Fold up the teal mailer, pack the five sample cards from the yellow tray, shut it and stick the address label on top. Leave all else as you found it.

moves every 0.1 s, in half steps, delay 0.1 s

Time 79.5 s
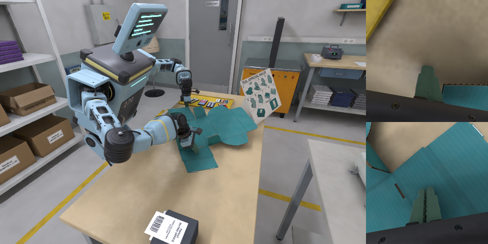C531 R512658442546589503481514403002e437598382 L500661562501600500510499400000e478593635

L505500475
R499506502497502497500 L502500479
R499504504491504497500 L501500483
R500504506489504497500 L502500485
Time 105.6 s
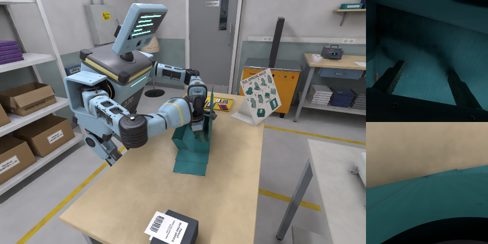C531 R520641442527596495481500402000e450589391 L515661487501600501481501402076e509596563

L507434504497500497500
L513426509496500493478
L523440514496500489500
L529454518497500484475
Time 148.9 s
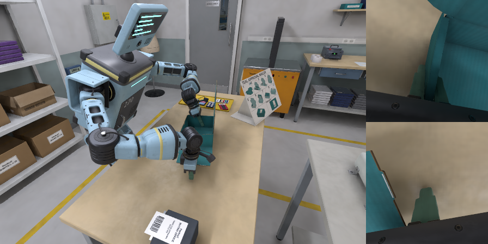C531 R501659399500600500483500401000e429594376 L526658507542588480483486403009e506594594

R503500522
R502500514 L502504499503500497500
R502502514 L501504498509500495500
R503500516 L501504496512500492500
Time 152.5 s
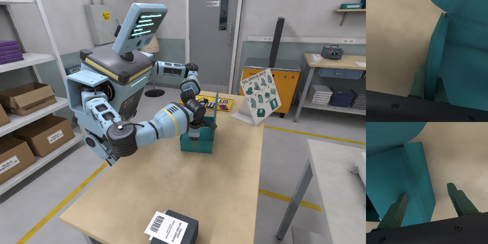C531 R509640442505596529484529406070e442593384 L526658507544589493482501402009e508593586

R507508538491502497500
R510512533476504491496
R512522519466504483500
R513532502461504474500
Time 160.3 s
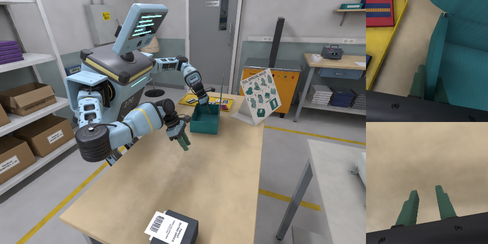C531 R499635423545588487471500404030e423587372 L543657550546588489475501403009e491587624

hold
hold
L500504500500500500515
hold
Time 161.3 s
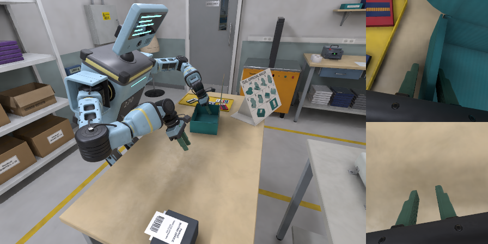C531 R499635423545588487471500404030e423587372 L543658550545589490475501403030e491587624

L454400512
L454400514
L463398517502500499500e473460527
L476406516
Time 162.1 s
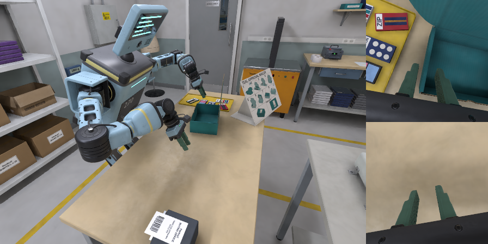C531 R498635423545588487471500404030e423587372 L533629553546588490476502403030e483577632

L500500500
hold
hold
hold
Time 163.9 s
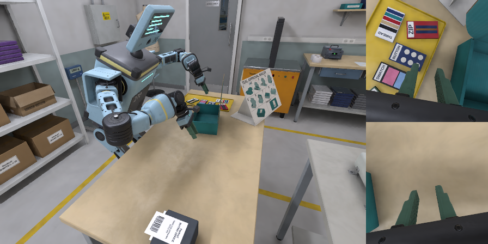C531 R510635448545588489475500403030e437587394 L540630579546588492480502402030e488577656

B503527507
B502523506
B501518504
B501511503
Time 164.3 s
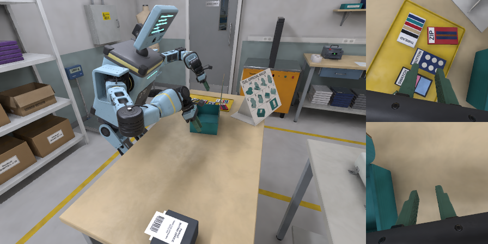C531 R517635462545588489477500403030e445587406 L543630593546588493482502402030e490577669

B501505501
hold
hold
hold
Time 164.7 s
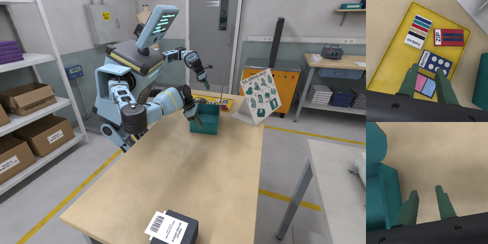C531 R518635465545588490477500403030e446587410 L544630597546588493482502402030e490577672

hold
hold
hold
L536522506504506518512
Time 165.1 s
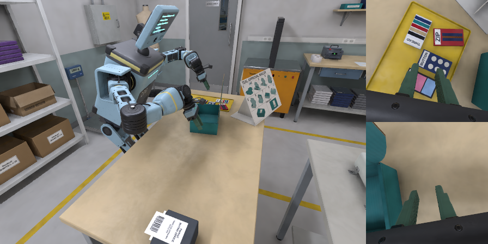C531 R518635465545588490477500403030e446587409 L544630597546588493482502402030e490577672

L571544514508514535523
L584554515510516541500
L581550514509516539517
L573544514509514537500
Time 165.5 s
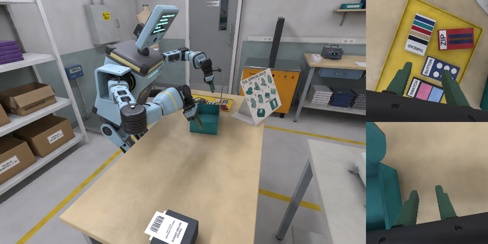C531 R518635465545588490477500403030e446587410 L556638599527596495474502403053e498578665

L567540515508512533500
L554532512506510527500
L530518505
L509504502
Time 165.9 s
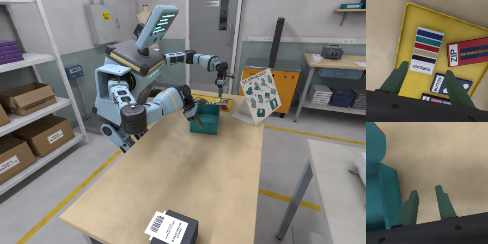C531 R518635465545588490477500403030e446587410 L570646602501600499465500406064e510581650

hold
hold
L500500500500500500500
L500502500
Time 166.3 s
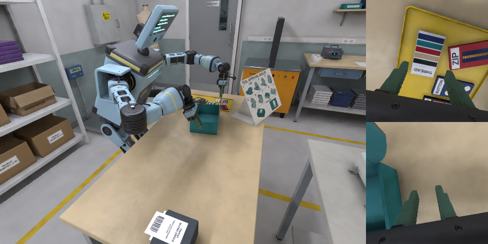C531 R518635465546588490477500403030e446587410 L571647602500600500464500407064e510581649

L500516500
L500538500500498500500
L500550500
L500550500500498500500
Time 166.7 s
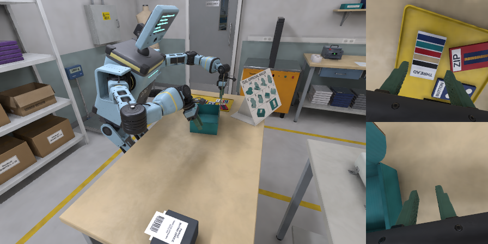C531 R518635465545588490477500403030e446587410 L571651602500600500465500406064e511583648

L500540500e501510496
L500526500
L500514500
L500510500
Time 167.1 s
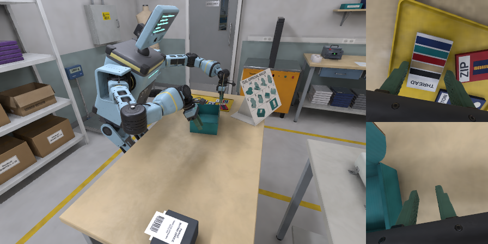C531 R518635465545588490477500403030e446588410 L571659602500600500466500406064e511586647

hold
hold
L500502500500500500482
hold
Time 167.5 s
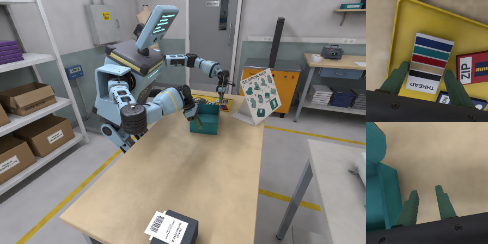C531 R518635465545588490477500403030e446587410 L571660602500600500466500406064e511586647

hold
hold
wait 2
L480452486
L459406473500498500500
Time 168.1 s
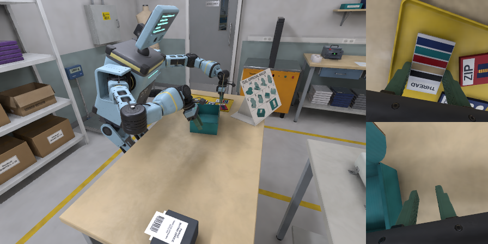C531 R518635465545588490477500403030e446587410 L571660602500600500466500406055e511586647

L437394457
L415414446500498502500
L408422439500496502500
L407424436500496502500e498462500
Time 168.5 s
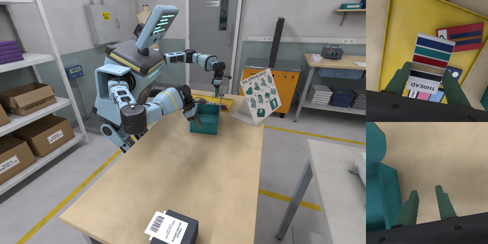C531 R518635465546588490477500403030e446587410 L558641593501600500467500406055e508578652

L406428432500496502500e505460486
L406432425500496502500e511462477
L411440416500496502500
L415452409500496502500
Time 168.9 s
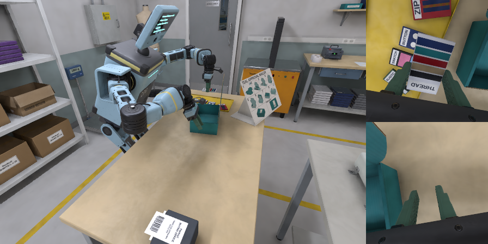C531 R518634465546588490477500403030e446587410 L539626578501600500470500405055e509570650

L428466396500496500500
L447488387500494502500e536476401
L481518383
L511544380498496500500
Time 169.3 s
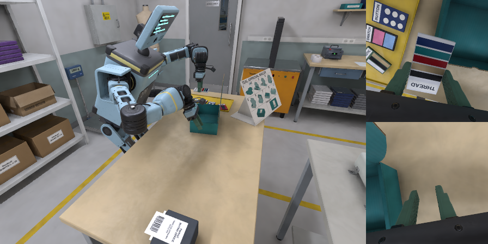C531 R518635465545588490477500403030e446588410 L523619557500600501474501404055e516564633

L525560379498496500500
L528564384
L522580402498498499500
L516600428498498499500e501554426
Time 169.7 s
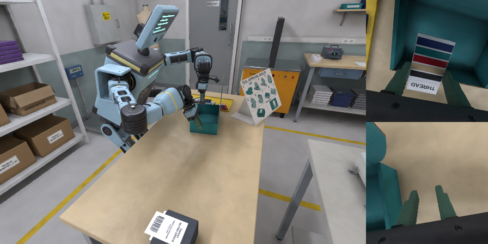C531 R518635465545588490477500403030e446587410 L527630531499600501476501403055e521570607

L510620463498498499500e499560459
L506624488e498564482
L502590501
L501548504
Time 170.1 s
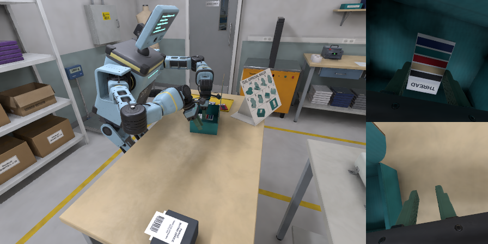C531 R518635465545588490477500403030e446587410 L529654521500600500477500403055e521583596

L500520502
L500510502500500500513
L502504500
hold
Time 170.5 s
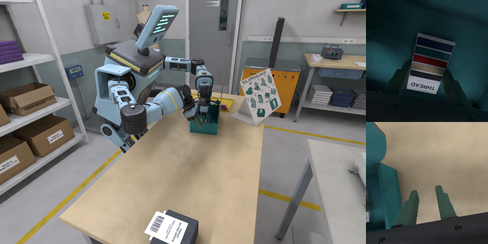C531 R518635465546588490477500403030e446587410 L529661521500600500477500403064e521587596

hold
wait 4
L498500500
hold
hold
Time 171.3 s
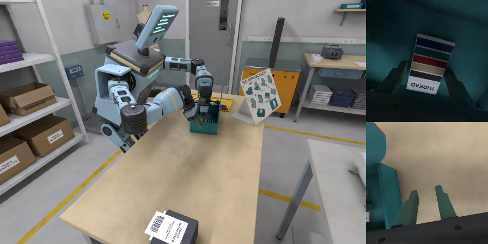C531 R518635465545588490477500403030e446587410 L529661521500600500477500403068e521587596

hold
L500448500
L500396502
L495378515500496500500
L488390538500492502500
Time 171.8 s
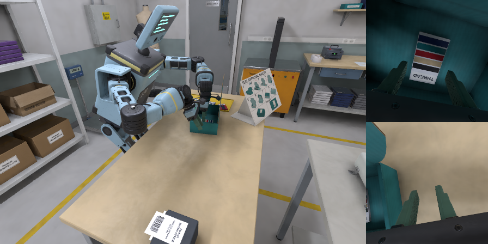C531 R518635465545588490477500403030e446587410 L529650521500600500477500403068e521581597

L481414570500486502500
L475436596500480500500e494454596
L470448610502476500500
L469452612502476501500
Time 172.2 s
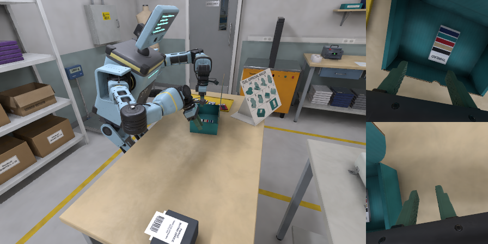C531 R518635465545588490477500403030e446588410 L525630535500600499487499401068e521570612

L469456614500474502500
L472466616500472502503
L477498614502468501500e456500609
L485532612502462501500e449516608
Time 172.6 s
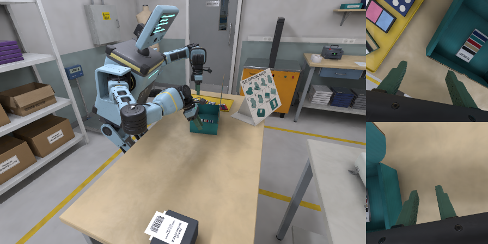C531 R518635465546588490477500403030e446588409 L519621559500600499507499400071e515565637

L491552611500458502500e442528604
L492562607500456502500
L494566604502456500500
L495568602502458500503
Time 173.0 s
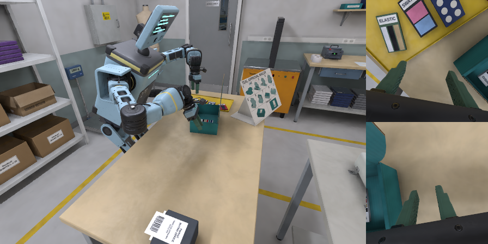C531 R518635465545589490477500403030e446588410 L516630583500600499536500407071e502571660

L497568601500458500500
L498564595500462500500
L498540560500476500500
hold
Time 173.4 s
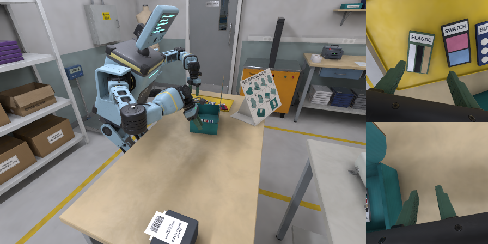C531 R518635465546588490477500403030e446588410 L515645605500600499563500422074e485579676

hold
hold
L500500500
hold
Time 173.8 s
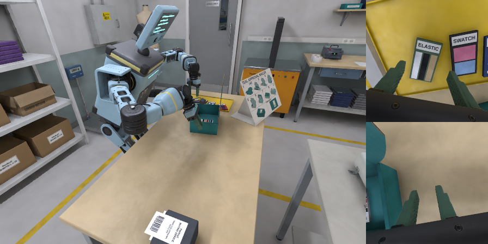C531 R518635465545588490477500403030e446588410 L515647608500600500566500425074e483580677

L498512499
L493530496500498500500
L490546494
L493550497500498500500e510508491
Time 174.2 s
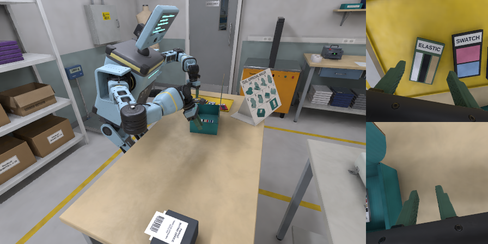C531 R518635465545588490477500403030e446588410 L514651607500600500566500425074e483581677

L498544499
L500530500
L500518500
L500510500
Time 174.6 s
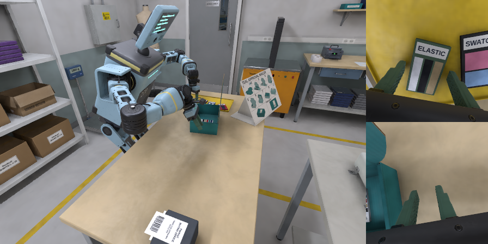C531 R518635465545588490477500403030e446587410 L514660607500600500567500426074e485582676

hold
L500502500
L500500500500500500472
hold
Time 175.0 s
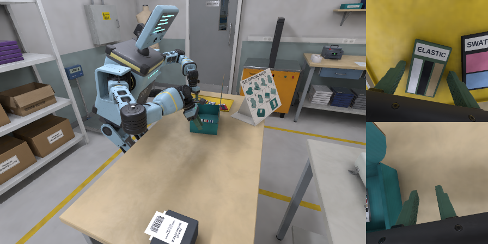C531 R518635465545588490477500403030e446587410 L514661607500600500567500426074e485583676

hold
hold
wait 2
L499454480500518500500
L500410455500536500500
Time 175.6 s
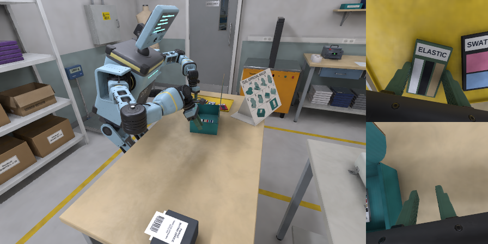C531 R518635465545588490477500403030e446587410 L514661607500600500567500426055e485583676

L501406426502546500500e559464453
L501422401502550500500e583460425
L507430388500542500500e588462410
L508432385500528500500e580464403
